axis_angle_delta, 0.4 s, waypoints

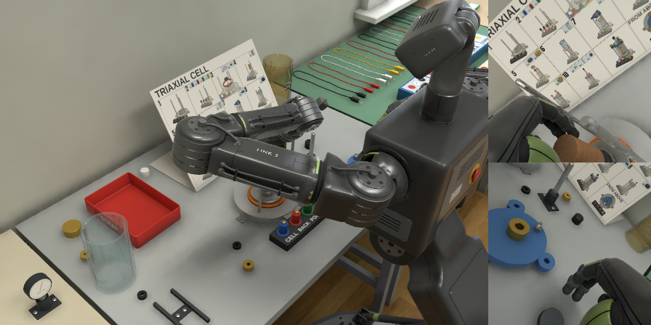R 245 -365 50, -2 0 -100, 86 51 -2, 50, tips 15 14 124, 24 80 125, 6 79 125, -10 40 66, -21 40 60. L 379 77 135, 1 0 -100, -100 -5 -1, 31, tips 15 -23 124, 23 -68 125, 6 -70 125, -10 -43 56, -22 -42 51. Base. Camera -288 909 965, 53 -59 -62, -74 -67 1

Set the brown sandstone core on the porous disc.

right position: -0.2 -0.2 -2.8; rotation: 0.10 -0.99 0.03 1.1; gripper: 5.1; thumb: 0.0 0.0 0.0; index: 0.0 0.0 0.0; middle: 0.0 0.0 0.0; ring: 0.0 0.0 -0.1; little: 0.0 0.0 0.0
left position: -0.1 -0.2 -1.2; rotation: -0.61 0.79 0.00 0.9; gripper: 1.7; thumb: 0.1 -1.3 -0.3; index: -0.1 0.6 -0.1; middle: 0.0 0.6 -0.2; ring: 0.0 0.0 0.0; little: 0.1 0.0 0.0
base: -0.1 0.0 0.0
